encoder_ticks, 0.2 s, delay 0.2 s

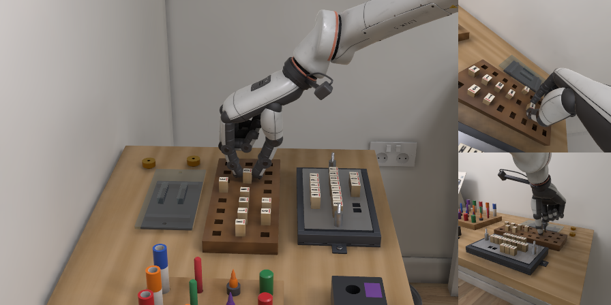R joints 62 15 104 33 42 -82, 440 -489 51, 5 -4 -100, 93 -37 6, 2, tips 21 49 177, 22 84 179, 9 62 106, -14 57 94, -31 55 84. Torso joints 365. Base. Camera 781 586 642, -25 -86 -44, -96 28 -2
2757,2216,3230,2422,2528,1117,2,21,49,177,22,84,179,9,62,106,-14,57,94,-31,55,84,365,0,0,2048

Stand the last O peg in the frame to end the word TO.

2758,2204,3220,2397,2547,1135,0,22,61,173,24,72,174,9,61,98,-14,57,87,-29,57,78,365,0,0,2048
